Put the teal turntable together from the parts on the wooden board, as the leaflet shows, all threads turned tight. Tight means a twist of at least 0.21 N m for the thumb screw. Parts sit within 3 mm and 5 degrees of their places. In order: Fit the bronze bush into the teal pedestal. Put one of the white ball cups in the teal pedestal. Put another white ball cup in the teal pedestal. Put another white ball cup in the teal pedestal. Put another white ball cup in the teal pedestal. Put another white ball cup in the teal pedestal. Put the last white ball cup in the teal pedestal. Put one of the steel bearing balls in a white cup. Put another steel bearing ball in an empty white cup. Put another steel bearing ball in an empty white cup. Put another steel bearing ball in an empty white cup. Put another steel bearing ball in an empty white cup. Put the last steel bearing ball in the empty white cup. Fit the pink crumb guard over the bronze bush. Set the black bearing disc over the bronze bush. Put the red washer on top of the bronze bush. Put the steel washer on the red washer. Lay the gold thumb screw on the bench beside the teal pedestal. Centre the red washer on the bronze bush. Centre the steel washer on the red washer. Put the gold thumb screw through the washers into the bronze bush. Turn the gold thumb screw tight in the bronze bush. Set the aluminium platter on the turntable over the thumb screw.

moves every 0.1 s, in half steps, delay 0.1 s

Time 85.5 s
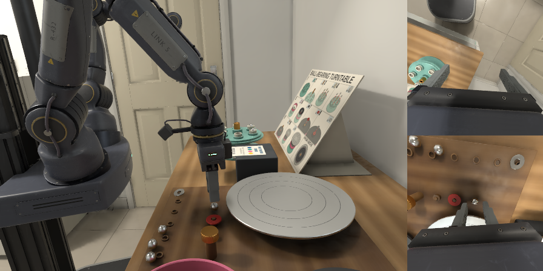C515 R499569377500600500491500600033e452448374 L474515527500600500481500598110e398439523

R498524500
R498508500
hold
R498498500500500500467
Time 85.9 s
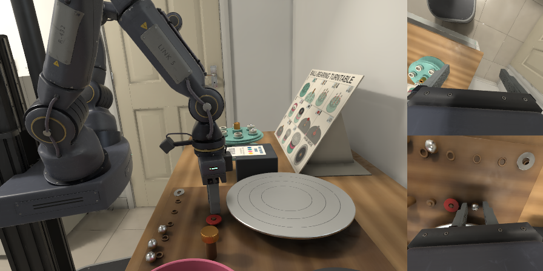C515 R499575376500600500491500600033e456450375 L474515527500600500481500598110e398439523

hold
hold
hold
hold
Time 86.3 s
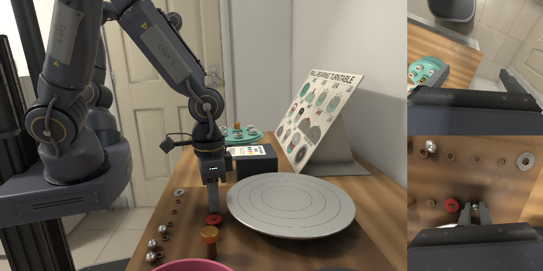C515 R499575377500600500491500600016e456450375 L474515527500600500481500598110e398439523

hold
R500496500
R500482502
R500462508
R506436528
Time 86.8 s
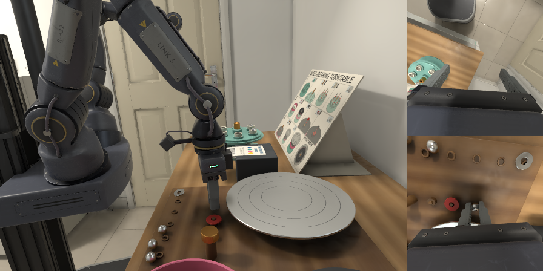C515 R499573377500600500491500600016e456450375 L475515527500600500481500598110e398439523

R511420552
R519426578
R523442598
R527456608
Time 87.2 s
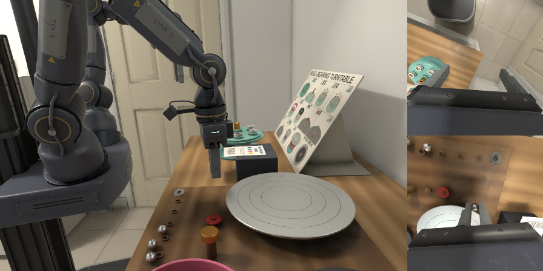C515 R503557392500600500491500600016e448444379 L474515527500600500481500598110e398439523

R525464610
R527470612
R526478614
R528482614
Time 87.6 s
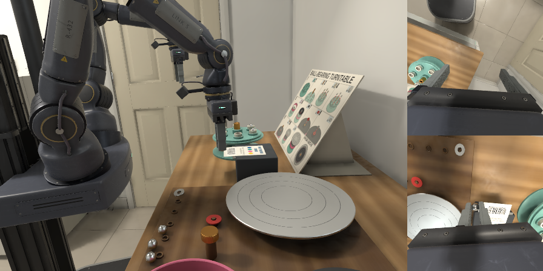C515 R508551412500600499491501600016e450444385 L474515527500600500481500598110e398439523

R528482616
R528482616
R526482614
R526482614
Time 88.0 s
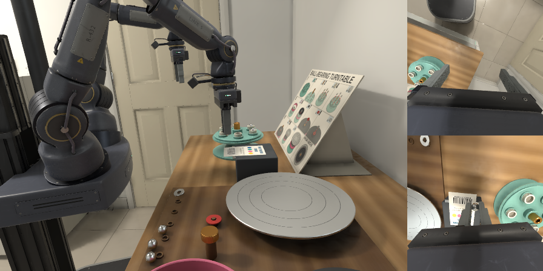C515 R514547439500600500491500600016e459448401 L474515527500600500481500598110e398439523

R527484612
R526486614
R528492616
R528500614
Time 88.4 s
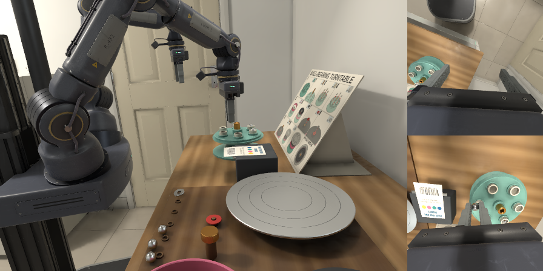C515 R519545459500600500491500600016e463453412 L474515527500600500481500598110e398439523

R528508614
R527516610
R525524600
R517532566
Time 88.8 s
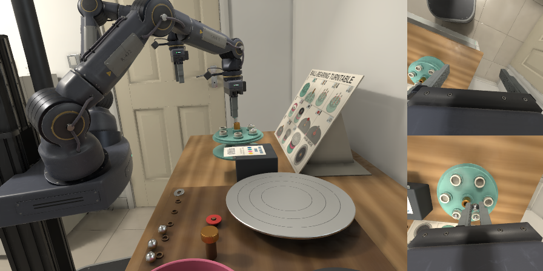C515 R526548485500600499491501600016e471469433 L474515528500600500481500598110e398439523

R508534532
R502522506
hold
hold
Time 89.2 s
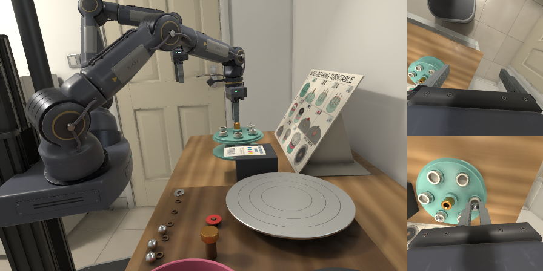C515 R527553490500600500491500600016e472474437 L474515527500600500481500598110e398439523

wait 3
R498498496
hold
R498498496
hold
hold
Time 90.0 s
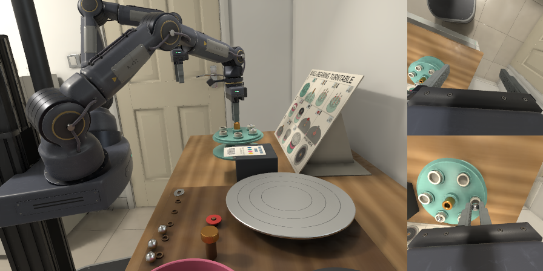C515 R527553489500600500491500600016e472474437 L474515528500600500481500598110e398439523

hold
R500504498
R500512500
R500516500
R500514498500500500514
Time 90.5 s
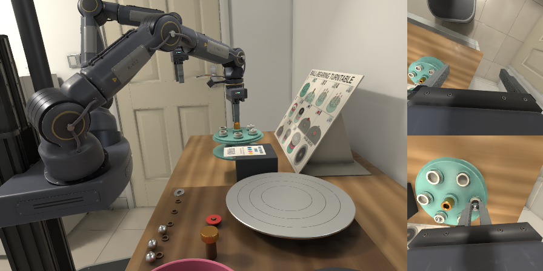C515 R527555489500600500491500600016e472474437 L474515528500600500481500598110e398439523

R498508498
R498502498
hold
hold
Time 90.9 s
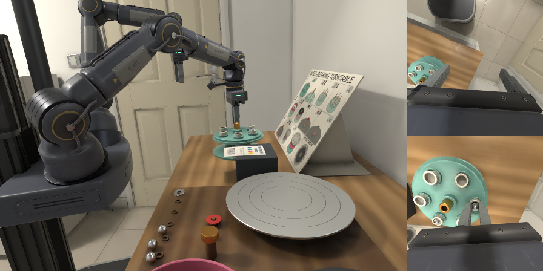C515 R527557490500600500491500600019e473475437 L474515528500600500481500598110e398439523

hold
R498496498
R498482496
R496466492502500500503
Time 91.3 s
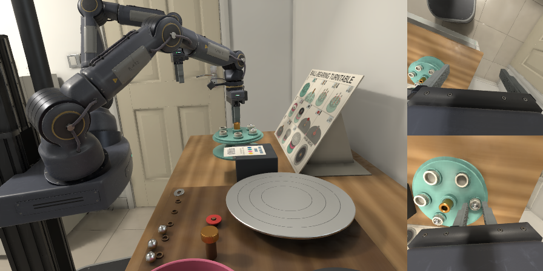C515 R527556489500600500491500600030e473475437 L474515528500600500481500598110e398439523

R484456466
R471458436
R461468409
R455480397
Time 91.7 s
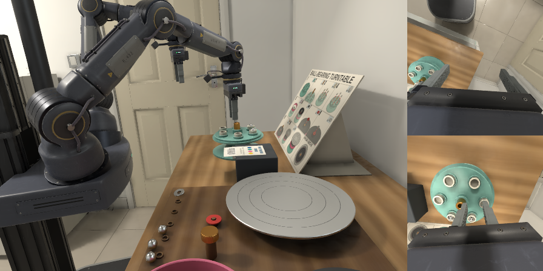C515 R523548481500600501491499600033e470467431 L474515528500600500481500598110e398439523

R453492391
R453498391
R453506391
R453512393
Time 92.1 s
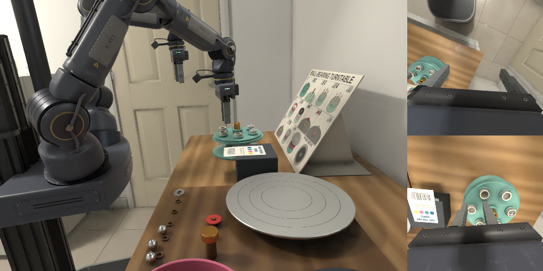C515 R514547459500600501491499600033e463453415 L474515527500600500481500598110e398439523

R453516395
R453518395
R453518391
R453518393
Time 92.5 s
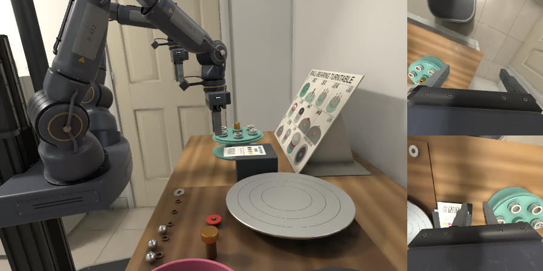C515 R505551438500600501491499600033e455446401 L474515527500600500481500598110e398439523

R453518395
R451520393
R453520391
R453520393
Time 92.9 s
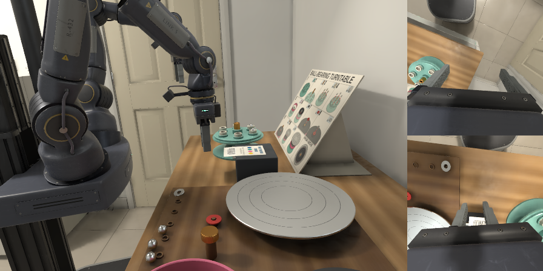C515 R496555416500600501491499600033e448443388 L474515527500600500481500598110e398439523

R453520393
R453520395
R453520393
R453520395
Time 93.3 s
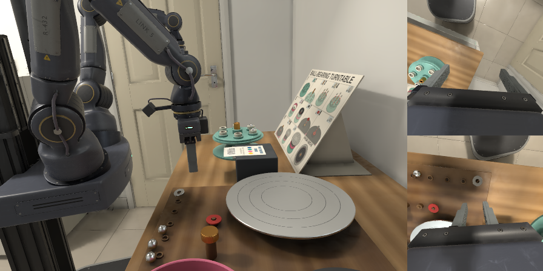C515 R487559394500600501491499600033e439441378 L474515527500600500481500598110e398439523

R453520395
R453520397
R455520399
R459522405
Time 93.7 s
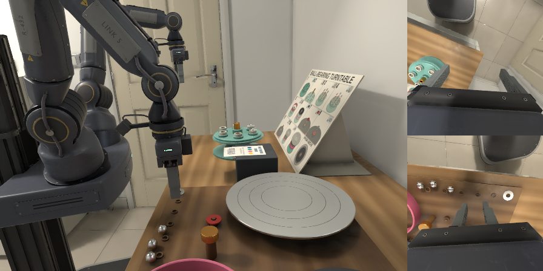C515 R478564373500600501491499600033e433441371 L474515527500600500481500598110e398439523

R469522430
R481522456
R490514482498500500500
hold
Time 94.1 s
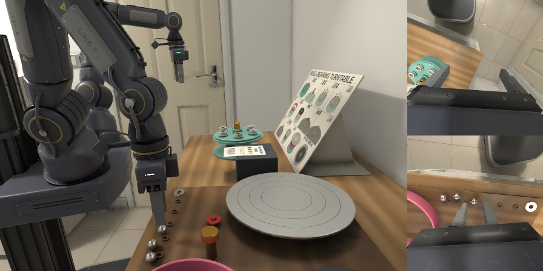C515 R472568360500600501491499600033e433442369 L474515527500600500481500598110e398439523

hold
R498498500
R498500500
R498512500
R498522500
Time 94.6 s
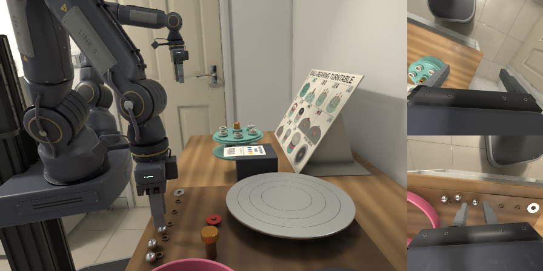C515 R472569360500600500491500600033e434442369 L474515527500600500481500598110e398439523

R498528500
R498526500
R498516502
hold
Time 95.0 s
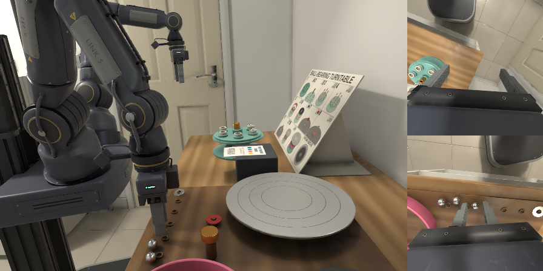C515 R472574360500600500491500600033e440444368 L474515527500600500481500598110e398439523

R498500500
R498500500500500500467
hold
hold
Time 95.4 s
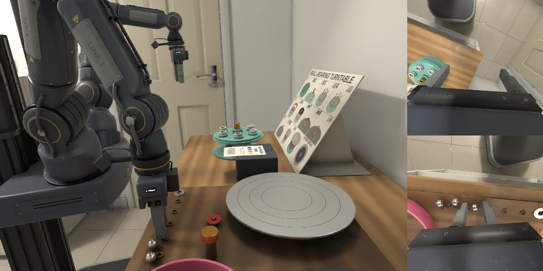C515 R472575360500600500491500600033e441445368 L474515527500600500481500598110e398439523

hold
hold
hold
R498496500
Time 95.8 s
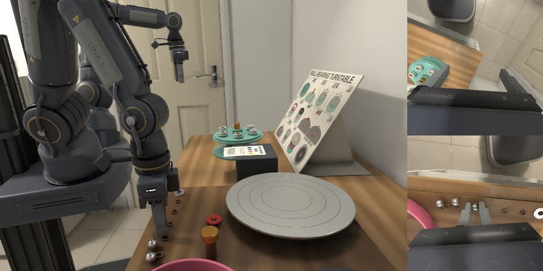C515 R472575360500600500491500600016e441445368 L474515527500600500481500598110e398439523

R500484504
R506470512
R518456536
R531450560
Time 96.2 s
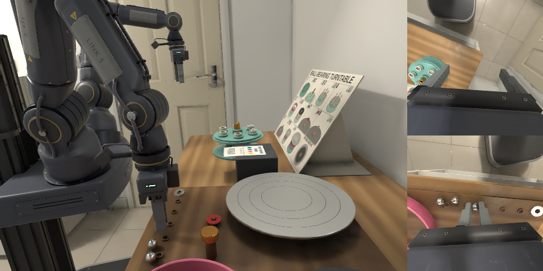C515 R473572361500600500491500600016e438444369 L474515527500600500481500598110e398439523

R543454583
R549464593
R549470597
R551472597
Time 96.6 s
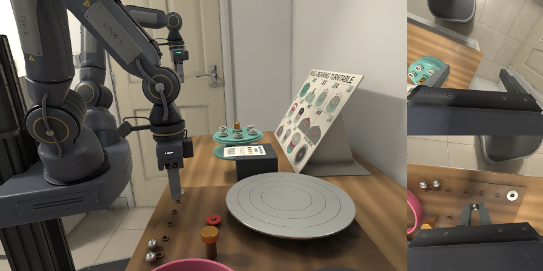C515 R481563376500600500491500600016e435441372 L474515527500600500481500598110e398439523

R549472595
R549472597
R547472595
R549472595
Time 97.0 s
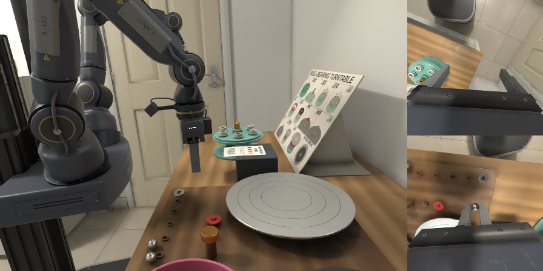C515 R491558395500600500491500600016e441442378 L474515527500600500481500598110e398439523

R549474595
R551476595
R551480597
R549482597
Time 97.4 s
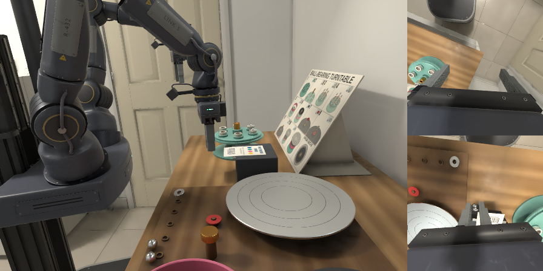C515 R502552415499600500491500600016e449443388 L474515527500600500481500598110e398439523

R551484599
R551484595
R551490597
R549496595
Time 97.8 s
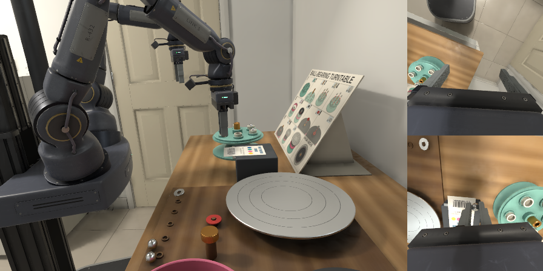C515 R512549435499600500491500600016e457447400 L474515527500600500481500598110e398439523

R549506593
R545514585
R533522562
R519522538
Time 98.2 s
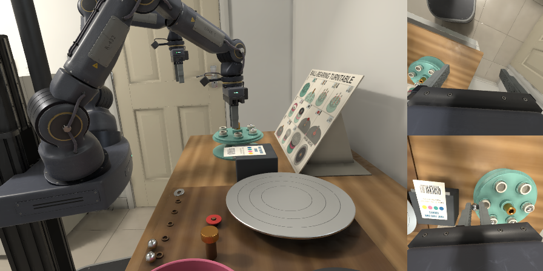C515 R522550455499600500491500600016e466456413 L474515527500600500481500598110e398439523

R508512514
hold
R498498498
hold
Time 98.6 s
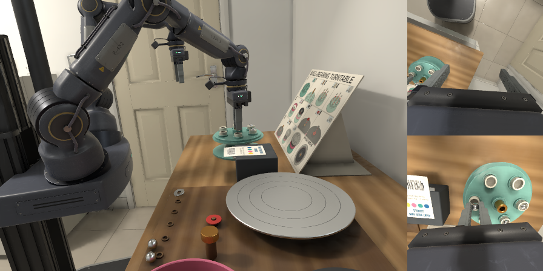C515 R525553460500600500491500600016e469459417 L474515527500600500481500598110e398439523

hold
hold
R498506496
R498512496
R498516496
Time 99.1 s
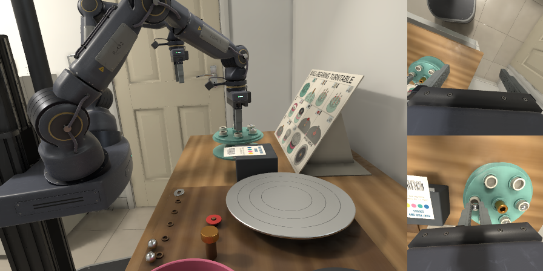C515 R525555460500600500491500600016e469460417 L474515527500600500481500598110e398439523

R498514498500500500514
hold
R498502498
hold
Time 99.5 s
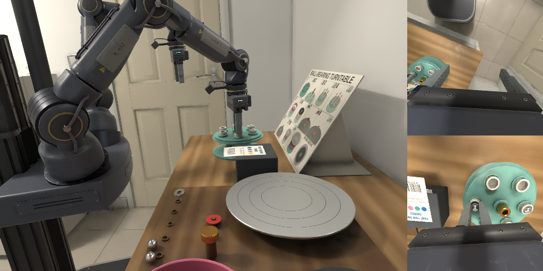C515 R525557459500600500491500600016e470460418 L474515527500600500481500598110e398439523

hold
hold
R498496498
R496484494
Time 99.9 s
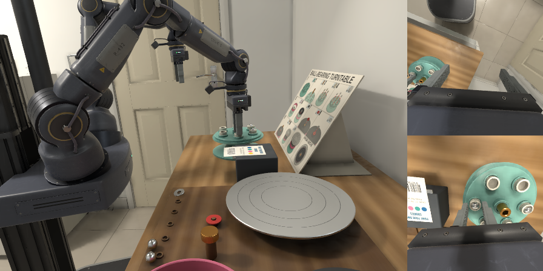C515 R525557459500600500491500600030e470460418 L474515527500600500481500598110e398439523

R490470482500498500503
R475466452500492500500
R459470419500486500500
R447484399500480500500
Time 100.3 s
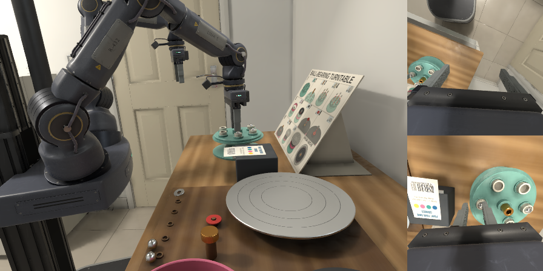C515 R522551453500600500488500599030e467456414 L474515528500600500481500598110e398439523

R445496393500476500500
R445506393500474500500
R445510395500476500500
R443512393500476500500
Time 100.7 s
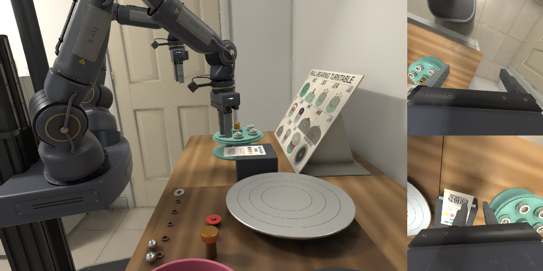C515 R510552429500600501469500595033e456447394 L474515527500600500481500598110e398439523

R445514395498476500500
R445516397498474500500
R445516397500474500500
R445516395500474500500
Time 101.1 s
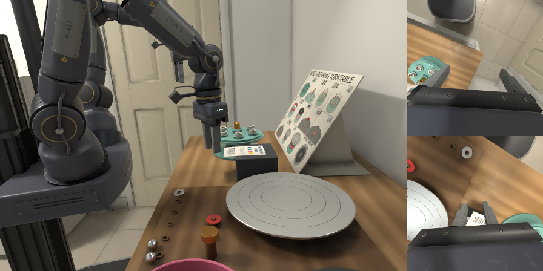C515 R500554410500600500454500589033e449444384 L474515527500600500481500598110e398439523

R447518395500476502500
R445518395498476502500
R445518395498476500500
R445518395500474500500
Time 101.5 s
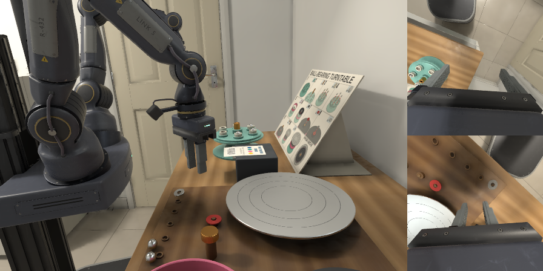C515 R489558389500600500440500580033e440442374 L474515527500600500481500598110e398439523

R447520397500474500500
R447520397498474500500
R445520397498476500500
R447520399500480500500
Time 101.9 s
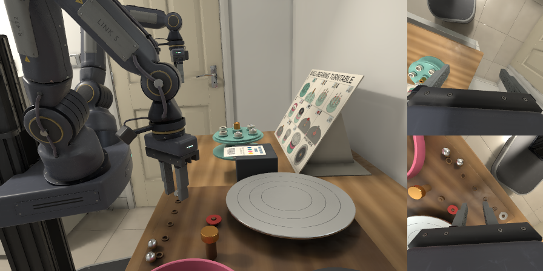C515 R479563367500600500426500567033e432442369 L474515527500600500481500598110e398439523

R451522405500484500500
R463522427498490500500
R475522456
R488514482
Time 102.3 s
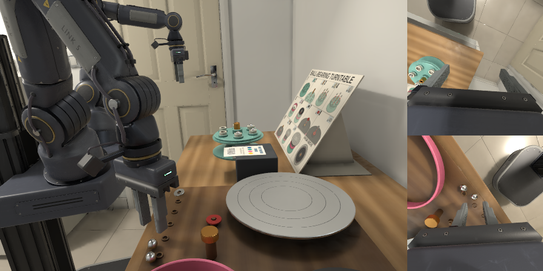C515 R470567351500600500420500561033e430442366 L474515527500600500481500598110e398439523

hold
hold
R498498500
hold
R498506500
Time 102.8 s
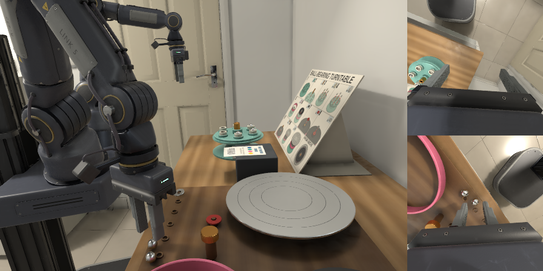C515 R469569349500600500420500560033e432443365 L474515527500600500481500598110e398439523

R500518502
R498526502
R498528502500498500500
R496522500
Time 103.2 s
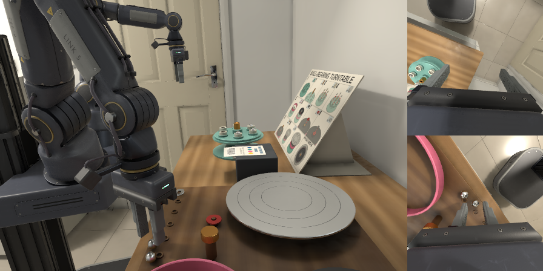C515 R469572349500600500420500560033e436445364 L475515527500600500481500598110e398439523

hold
hold
hold
R500498500500500500467
